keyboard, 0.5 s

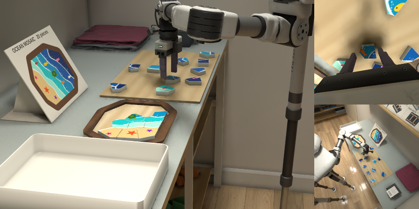R 32 578 1761, 0 100 0, 51 0 86, 64. Base. Camera 626, -1 37 93, 100 2 0

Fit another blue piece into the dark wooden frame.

> f12 w1
